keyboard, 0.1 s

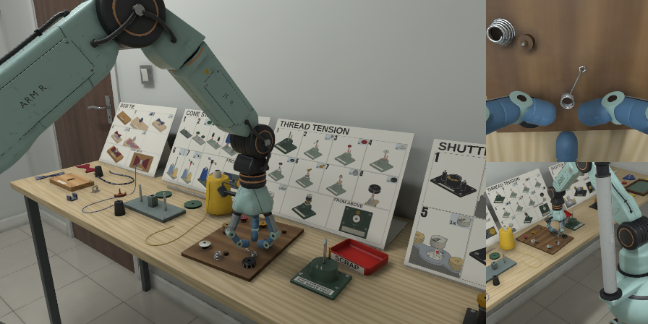R 16 419 746, 0 100 -1, 92 0 40, 21, tips 0 -19 133, 16 9 133, -16 9 133. Camera 459, -1 28 96, 100 2 0

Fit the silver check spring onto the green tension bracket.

> f6 x1
